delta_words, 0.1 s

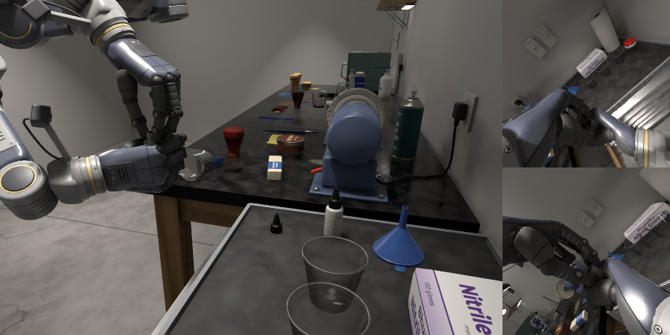R -121 163 571, 50 -9 86, 86 -7 -50, 0, tips 21 55 116, 20 40 74, 5 36 71, -10 33 67, -19 27 79. L -152 134 516, 3 100 0, -91 3 41, 13, tips 15 -32 124, 24 -59 125, 7 -60 125, -10 -40 66, -21 -39 60. Camera 342, 0 35 94, 100 0 0

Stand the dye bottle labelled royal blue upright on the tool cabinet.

R right 0 tipaway 0t500505497i500498496m500501496r499502498l501500500 L down 1 tipaway 0 close 13t501491498i499502499m500505499r500500500l500500500
